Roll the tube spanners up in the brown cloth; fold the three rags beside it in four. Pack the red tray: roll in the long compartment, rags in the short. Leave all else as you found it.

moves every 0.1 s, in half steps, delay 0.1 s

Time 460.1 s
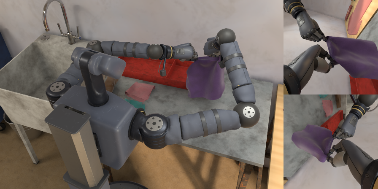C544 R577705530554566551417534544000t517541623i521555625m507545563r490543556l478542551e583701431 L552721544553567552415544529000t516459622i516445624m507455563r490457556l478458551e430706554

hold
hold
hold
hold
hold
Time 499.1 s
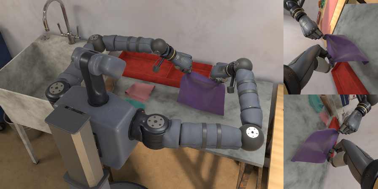C544 R579736516524588541412501548000t517541623i521554625m507545563r490543556l478542551e583710412 L541737537522588542411501546000t516460623i517445624m507455563r490457556l478458551e434698551

R489526482485500508500 L489524482487502507500
R489524482487500507500 L489524482487502507500
R490524484487500505500 L490522484487500507500
R492524483487500505500 L492522483487500507500
R492522485489500507500 L492522485489502507500
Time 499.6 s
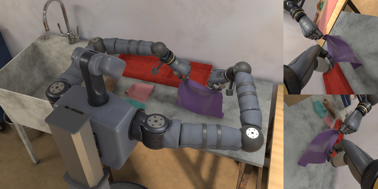C544 R576743511518594529412502548000t517541623i521554625m507545563r490543556l478542551e583711411 L538743531516594531412500547000t516460623i517445624m507455563r490457556l478458551e434703552

R493520487489500507500 L493520487489502507500
R493518487489500505500 L493518489489500507500
R494516491491500504500 L495516489491500504500
R497510495 L497510495
L498502499
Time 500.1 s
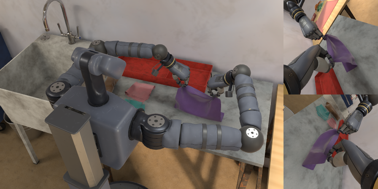C544 R574748507513597521412502548000t517541623i521554625m507545563r490543556l478542551e583712412 L536748528512597522412500548000t516460623i517445624m507455563r490457556l478458551e434706552

hold
hold
hold
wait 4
R497506495499500502500 L497506495497500503500
R494514491495500503500 L493514489495500503500
